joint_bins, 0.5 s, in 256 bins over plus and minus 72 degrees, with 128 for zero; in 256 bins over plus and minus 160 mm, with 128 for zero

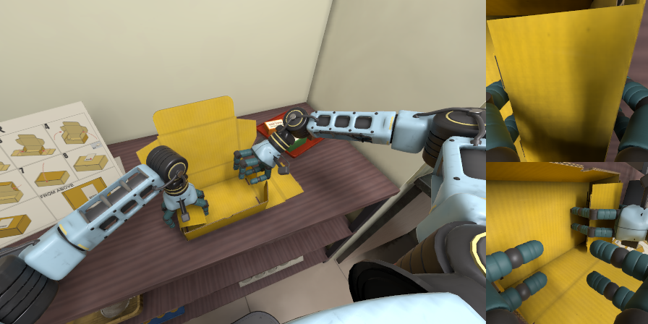R joints 86 67 -105 98 -42 54 97, 463 -187 101, 1 75 -66, 1 66 75, 40, tips 19 -28 113, 19 28 112, -19 28 113, -19 -28 113. L joints 59 9 -73 79 -122 94 152, 468 -9 18, 0 0 -100, 4 100 0, 84, tips 19 50 132, 19 -50 131, -19 -46 132, -19 51 132. Torso joints 675. Base. Camera 124 -34 575, 61 -28 -74, -42 -91 0

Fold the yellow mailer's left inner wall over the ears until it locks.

128 128 128 129 128 128 128 91 128 128 128 128 128 128 128 128 128 128 128 128 129 127 130 129 129 128 128 191 128 128 128 128 129 128 128 129 128 128 128 128 128 128 128 128
